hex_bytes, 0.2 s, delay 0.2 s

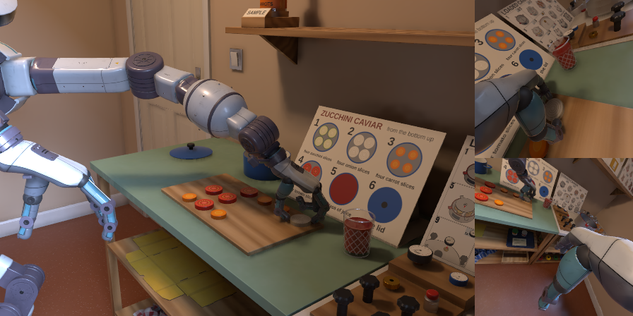R -301 357 686, 0 100 0, 100 0 9, 119, tips 21 -14 152, 30 130 154, 6 130 155. L 166 523 1050, 1 100 -1, -98 1 20, 34, tips 23 -21 140, 23 -95 142, 8 -55 92. Base. Camera 543, 0 32 95, 100 0 0

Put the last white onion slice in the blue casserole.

800800800800800800000800800800800800800800800800800800800800800800C638047C77F580883C7F58008087CD800800800
